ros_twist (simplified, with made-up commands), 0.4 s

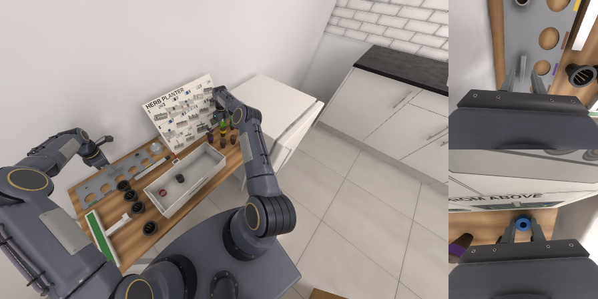R 649 -386 18, -9 -3 -100, 30 -96 0, 31. L 640 268 55, 0 0 -100, -97 -26 0, 34. Base. Camera 38 -37 709, 51 -30 -81, -50 -86 0

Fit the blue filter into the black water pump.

right_twist: {linear: {x: -0.002, y: 0.000, z: 0.013}, angular: {x: 0.00, y: 0.00, z: 0.00}}
right_gripper: {position: 0.026}
left_twist: {linear: {x: 0.000, y: 0.000, z: 0.000}, angular: {x: 0.00, y: 0.00, z: 0.00}}
left_gripper: {position: 0.034}
cmd_vel: {linear: {x: 0.000, y: 0.000}, angular: {z: 0.000}}
